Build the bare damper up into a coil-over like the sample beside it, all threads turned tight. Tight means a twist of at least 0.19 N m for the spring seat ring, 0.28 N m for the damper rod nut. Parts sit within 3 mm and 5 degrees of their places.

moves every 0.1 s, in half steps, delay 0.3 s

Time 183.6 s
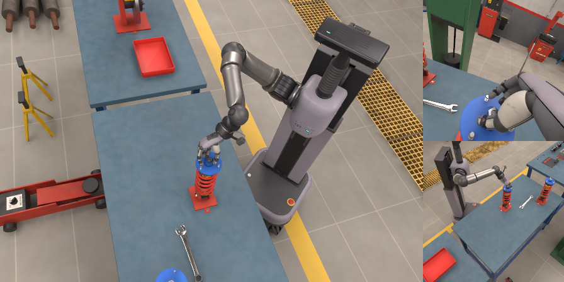C556 R518752395504588453400500492018t511517605i513559605m505537562r492534555e536715493

R466500548502502499500i499495499
R438496524i499490499
R440498483
R465502452i499499500
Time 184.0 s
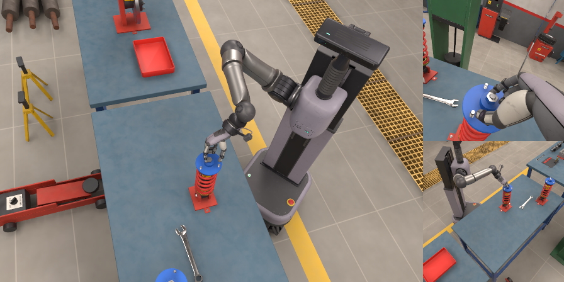C556 R521753403504588453400500492019t514520605i513566606m505537562r492534555e535718503

R490500436
R506500435i500501500
R539504447t509502500
R569506468t516507501
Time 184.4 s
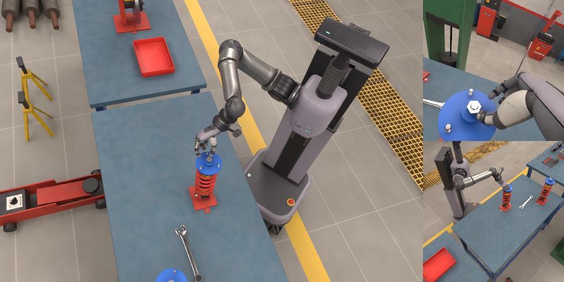C556 R513752402504588453400500492017t507518604i513558605m505537562r492534555e535717499

R564504508t511509499
R538496546t502503500
R514496564t498500500
R500498563
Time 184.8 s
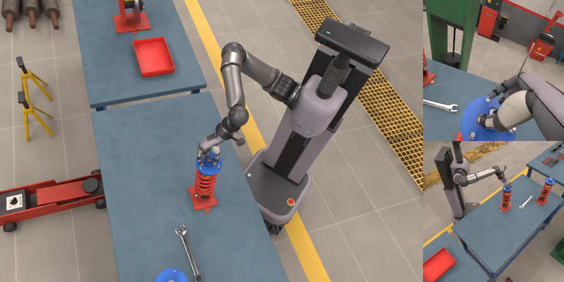C556 R519753394504588454400500492017t513518605i513559605m505537562r492534555e537714493

R463506552
R431504532i496492499
R437506489i498493499
R465502452i499498500
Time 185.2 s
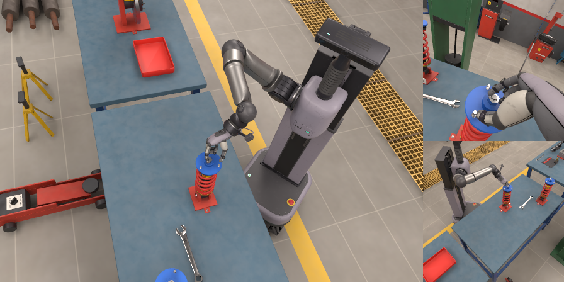C556 R522751402503588452400499491019t513520604i516566606m505537562r492534555e536717503

R492500435
R506500435i500501500
R539504447t510501501
R574506465t517502502
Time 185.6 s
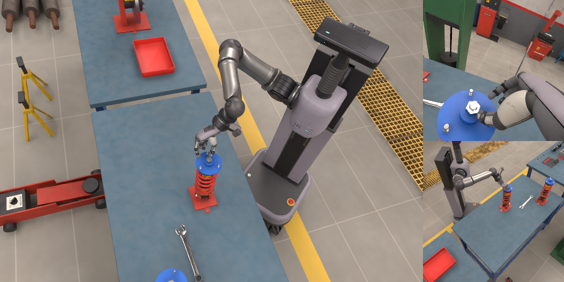C556 R513752402504588453400500492016t507519604i513558605m505537562r492534555e535717499

R573508495t522501504
R543506523t523501502
R511500559t505500500
R496498569t499499500
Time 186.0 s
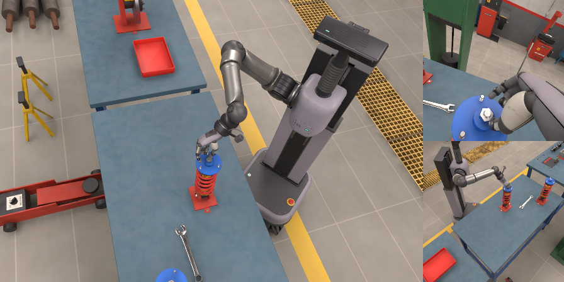C556 R519752396504588453400500492016t506520604i513559605m505537562r492534555e537713493

R461500553t495499500i499501500
R426498544i496500500
R418498538t498500500i494500499
Ri494502500
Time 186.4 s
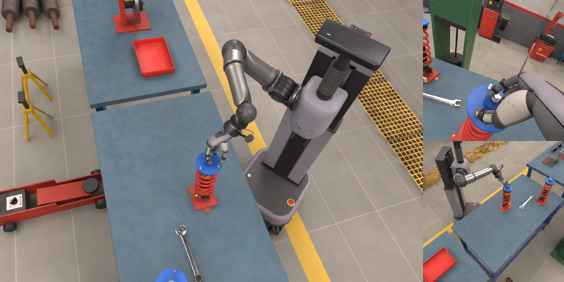C556 R523752399504588452401499490016t516520604i518560606m505537562r492534555e536716501

Ri497500500
Ri499500500
hold
hold
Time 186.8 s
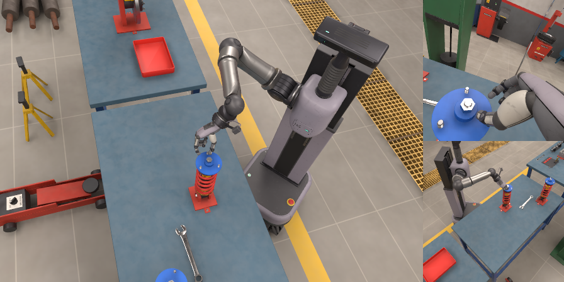C556 R511753406504588453400500492016t513520604i513559605m505537562r492534555e535719504

R499496503
R502492499498498501500
R504490496496492500500
R504488496491486500500
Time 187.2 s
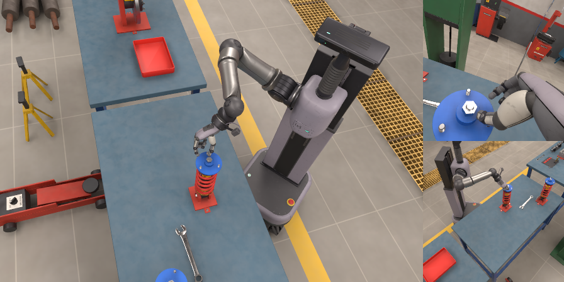C556 R512752405504588453400500492016t513520604i512559605m505537562r492534555e535719503

R506492495487476497500
R508494494483468497500
R509498491480462496500
R509500491479460495500
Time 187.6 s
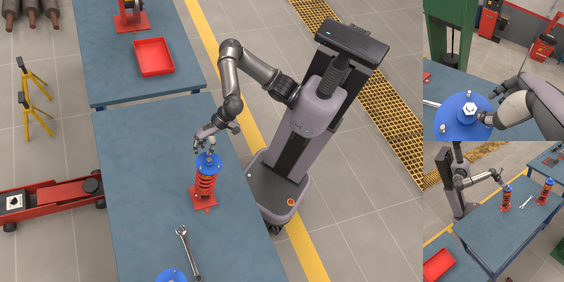C556 R512751405505587451401500489016t513520604i512559605m505537562r492534555e534720504

R509500491479460493500
R509500491479460490500
R508500489479460490500
R508500489481460489500
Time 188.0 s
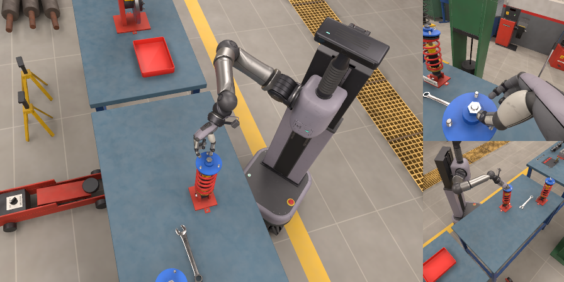C556 R514751403517582445405500470016t513520604i512559605m505537562r492534555e532726510

R506500490481460489500
R506500490481462489500
R504504491486468489500
R505506493489476492500
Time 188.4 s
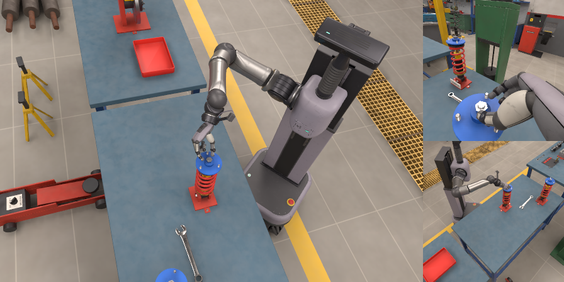C556 R515751401535574442414500448016t513520604i512559605m505537562r492534555e531733513

R504508496493486495500
R504508498
R502508499
R502506499
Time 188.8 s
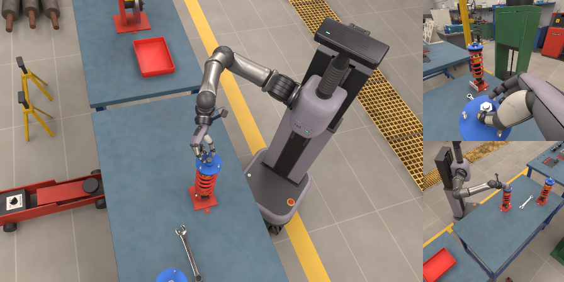C556 R517751400551566444426500433016t513520604i512559605m505537562r492534555e530737512

hold
hold
hold
R504500500500498500500t499504500i500496500
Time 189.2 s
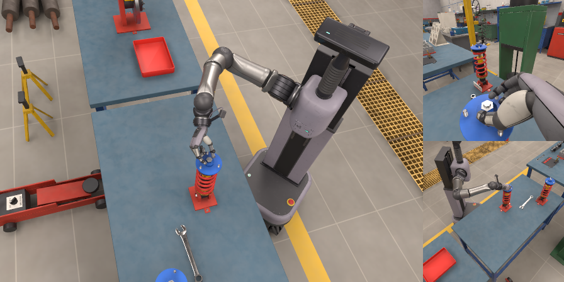C556 R517752400553564444428499431016t513520604i512559605m505537562r492534555e529738512

Ri500495500
Rt500505500i500495500
Rt500504500i500495500
Rt500504500i500495500
R502500499t500502500i500499500
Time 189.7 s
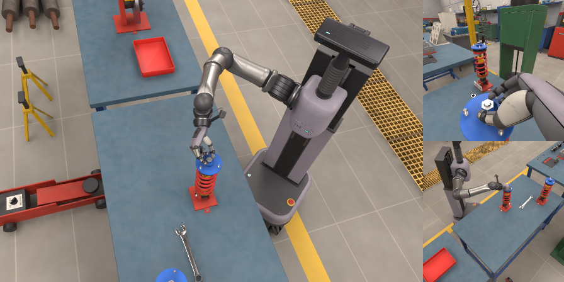C556 R517753400553564445428499430011t512523604i512556605m505537562r492534555e529738512

R502502499t502517494i503483493m500500499r500500499
Rt504533484i507468482m500500497r500500497
Rt507543472i510459470
R502502499t506542472m500500497
Rt506542472i510460471m500500497r500500498
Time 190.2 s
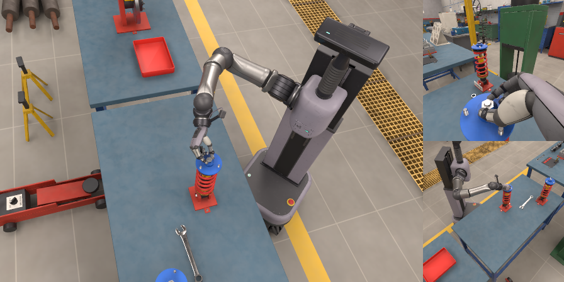C556 R517753400553564445428499430007t513525605i513553605m505537562r492534555e529738512

Rr500500498
Ri510459470m500500497r500500498
hold
Rm500500498r500500498
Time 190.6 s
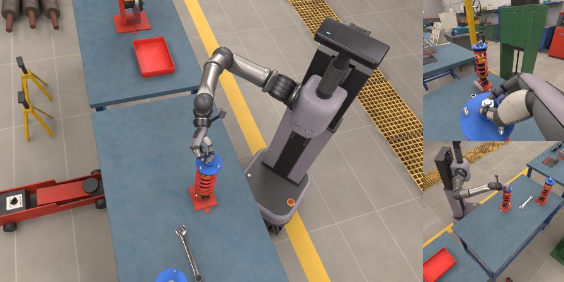C556 R517753400553564445428499430004t514528604i513552605m506537558r492534552e529738512

Rm500500498
R501500497504504498500
R502500499504514496500t505540473m500500498r500501498
R502502499507522492500
R502502499507528492500
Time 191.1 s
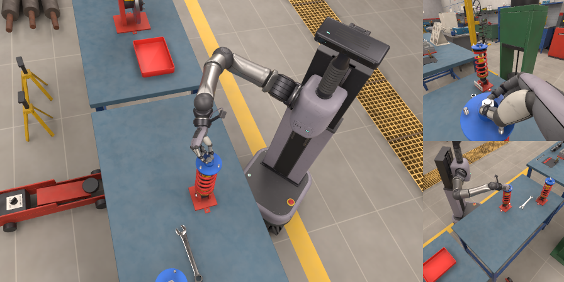C556 R517753400553564445428499430004t514528604i513552605m506537555r492534549e529738512

R502502499508528489500
R502502499508530489500r500501499
R500504500508530489500
R500504500508530489500
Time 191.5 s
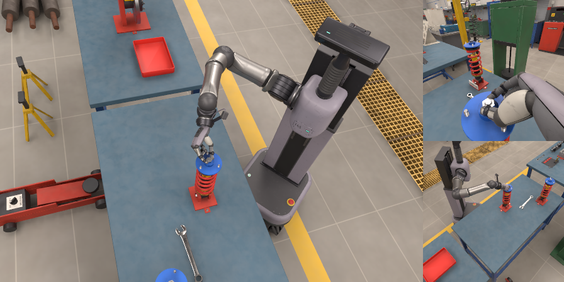C556 R517753400549564441421504439004t512529603i513553605m506537553r492535547e530737513

R500504500508530489500
R500504500505530488500
R498504501504530491500t511538475i509457469
R498506501504530494500
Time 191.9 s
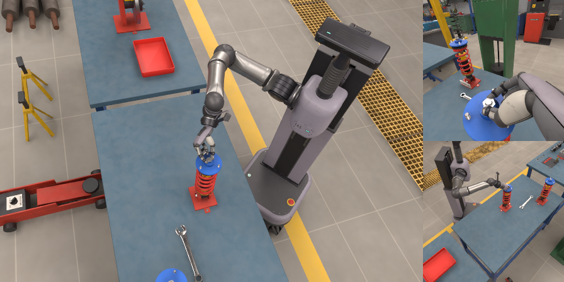C556 R518753400542563435412512455003t509530603i514554605m506537553r492536547e531734513

R498506501503530496500
R500506500501532497500
R501506502502532499500
R501506502502532499500t514537476i509457468
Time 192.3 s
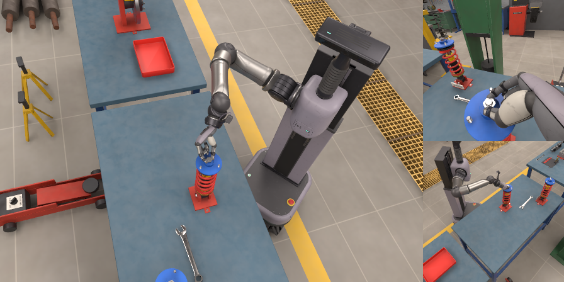C556 R518753400534563430406517470002t507531602i514554605m506537553r492536547e531732513

R501506502502532499500
R499506503502532499500t516536476i509457469
R499506503500532500500
R501506502501532502500e502484481
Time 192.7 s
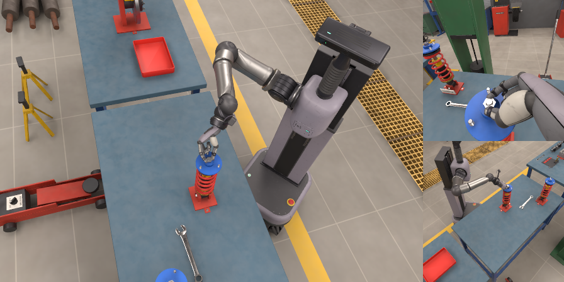C556 R518752400523563426403518484001t506532602i515554605m506537553r492536547e532730512

R501506502501528502500
R499506503503524501500
R499506503502518499500t517536476
R499506503502516499500
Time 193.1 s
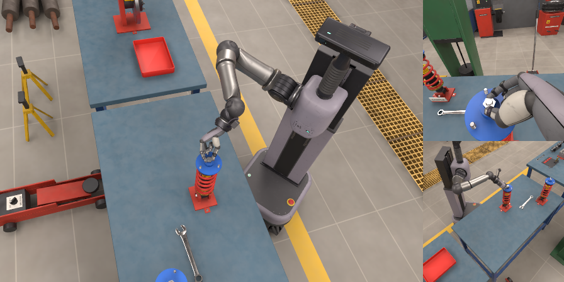C556 R518753400511563423402518500001t506532602i515554605m506537553r492536547e532726509

R499506503500514500500
R499506503500514500500t518536475i510457469
R499506503502514499500
R499506503502516499500
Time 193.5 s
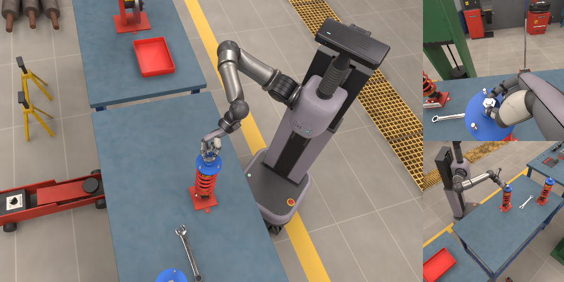C556 R518753400503563422402518510001t506532602i515554605m506537553r492536547e533724506

R499506503502516499500
R499506503503516501500
R499506503503514501500
R499506503502514499500
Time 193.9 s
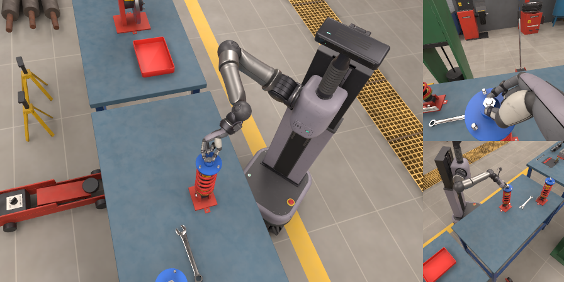C556 R518753400498563422403518517001t507532602i515555605m506537553r492536547e533722505

R499506503502514499500
R499506503500516500500
R497506504502514499500
hold
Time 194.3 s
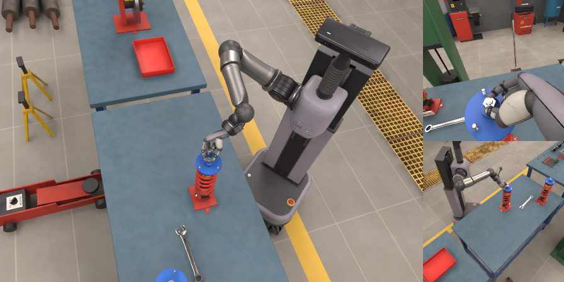C556 R519753400494563423404518522001t507532602i515555605m506537553r492536547e534720503

R497506504
hold
hold
R497506504500506500500
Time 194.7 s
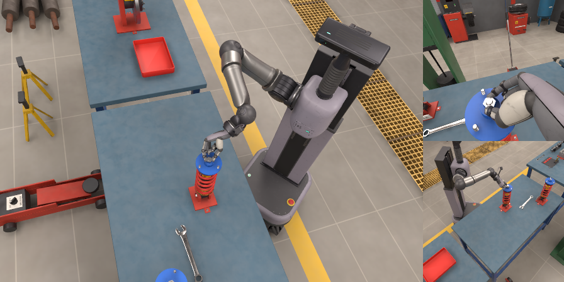C556 R519753400490563423405518526001t507532601i515555606m506537553r492536547e534719501

R497506504500510500500
R498506505502512499500
R497506504502512499500
R497506504502512499500
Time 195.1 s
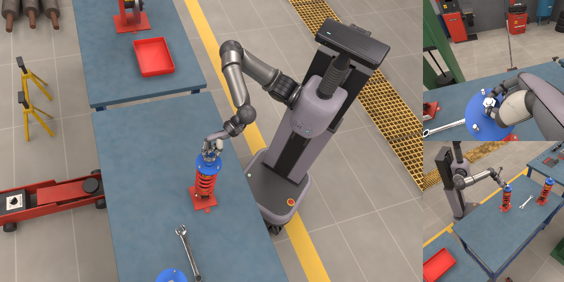C556 R519753400489562423406518527001t507532601i515555605m506537553r492536547e535719501

R497506504502512499500
hold
hold
R498506505
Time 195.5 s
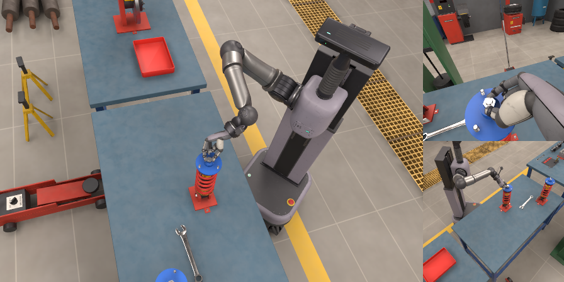C556 R519753400486563423407518531001t507532601i515555606m506537553r492536547e535718500

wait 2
R500500500500500500500
hold
Rt519535476i511456469
R499500503
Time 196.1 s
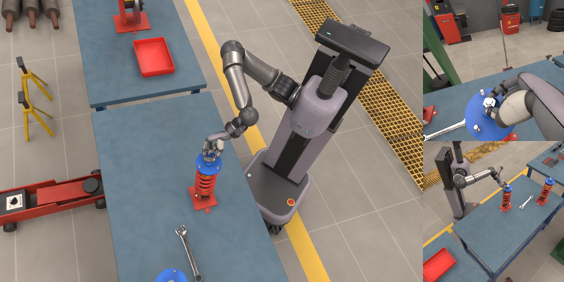C556 R519753400485563424407518533001t506532601i515555606m506537553r492536547e535717499

R502500499500500500500
hold
hold
hold
